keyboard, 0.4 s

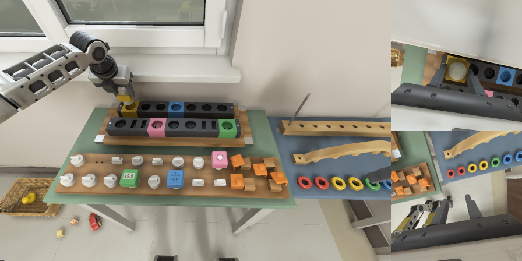R 398 334 141, 1 98 17, 100 0 -3, 40. L -256 392 482, 1 94 34, 100 0 -3, 47. Base. Head 2 52. Camera 541, 0 78 62, 100 0 0

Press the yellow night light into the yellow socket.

L> d1 f1 x10
